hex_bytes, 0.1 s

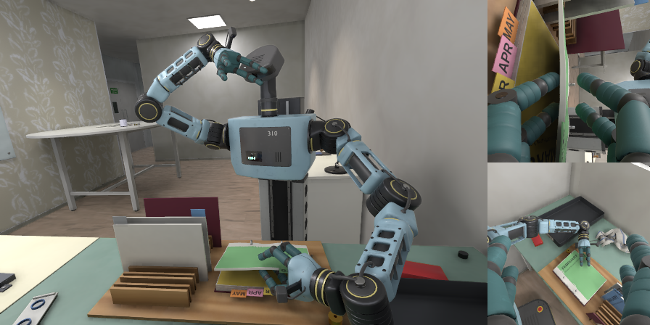R 8 -85 704, 51 49 -71, -78 -9 -62, 112, tips 19 -66 131, 19 66 131, -19 66 131, -19 -66 131. L 37 363 468, -62 20 76, 2 -96 27, 16, tips 18 16 131, 19 -16 131, -19 -15 131, -19 16 131. Base. Camera 438, -2 24 97, 100 6 0

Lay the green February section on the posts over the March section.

80080080080080080000080080080080080080080080080080080080082F7D87E78AB7EB7A8DCC800800800800800800800800800800800800800800800
